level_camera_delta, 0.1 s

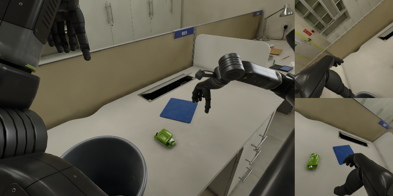R 206 417 600, -9 99 -10, -26 7 96, 80, tips 15 -1 124, 21 94 125, 4 94 126, -12 95 122, -27 95 106. L -182 105 416, 0 100 0, 64 0 -77, 96, tips 15 12 123, 21 -106 124, 4 -106 125, -13 -107 122, -28 -104 102. Camera 633, -3 52 85, 100 6 0

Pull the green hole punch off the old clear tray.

R448525504509486488501t500500500m500500500r500501500l500501500 L500500499500500500500
